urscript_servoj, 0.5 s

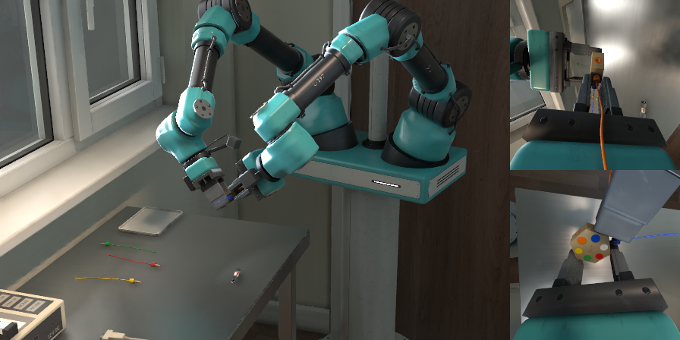R joints -12 55 75 26 49 -125, 711 -9 897, -1 64 -77, 87 39 31, 44. L joints -8 52 74 36 55 -17, 713 40 934, 0 -76 -65, 6 65 -76, 15. Camera 2128 1088 1611, -77 -55 -34, -57 82 -2
servoj([-0.2168, 0.9602, 1.3114, 0.4498, 0.8598, -2.1740]) # right
rq_move(135) # right
servoj([-0.1405, 0.9091, 1.2959, 0.6368, 0.9637, -0.2954]) # left
rq_move(214) # left

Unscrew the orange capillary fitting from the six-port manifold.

rq_move(161) # right
servoj([-0.1568, 0.8866, 1.3270, 0.6419, 0.9472, -1.3503]) # left
